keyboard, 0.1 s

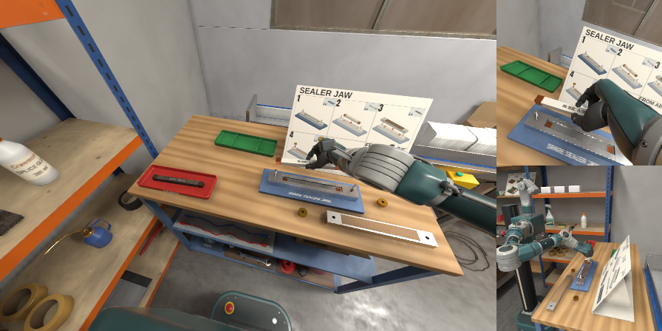R 191 386 356, -35 90 27, 24 -19 95, 5, tips 15 33 124, 16 61 124, 6 45 63, -10 42 56, -22 41 51. Base. Camera 519, 0 75 66, 100 0 0

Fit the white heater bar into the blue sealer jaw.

> d9 f3 s5 x5
